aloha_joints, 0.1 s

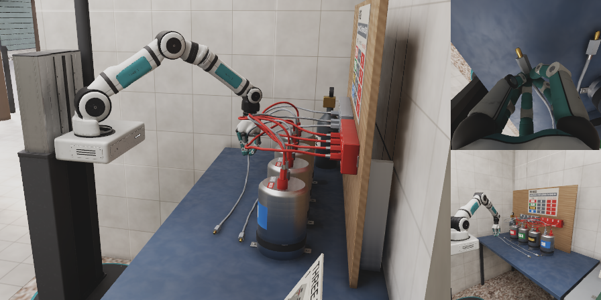R joints -37 49 77 3 56 105, 554 393 72, -7 0 -100, 36 -93 -2, 3, tips 0 -8 149, 20 -5 143, 16 10 146, 2 2 147, -8 -1 151. Torso joints 605. Base. Camera 867 -1380 635, -21 93 -29, 97 23 0
[-0.654, 0.858, 1.348, 0.050, 0.985, 1.831, 0.02, 0.000, -0.008, 0.149, 0.020, -0.005, 0.143, 0.016, 0.010, 0.146, 0.002, 0.002, 0.147, -0.008, -0.001, 0.151, 0.605, 0.000, 0.000, 0.000]

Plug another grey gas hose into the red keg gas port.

[-0.685, 0.734, 1.563, 0.072, 0.919, 1.800, 0.17, 0.000, 0.019, 0.131, 0.001, -0.001, 0.132, -0.007, -0.010, 0.127, 0.018, -0.025, 0.125, 0.029, 0.009, 0.124, 0.605, 0.000, 0.000, 0.000]
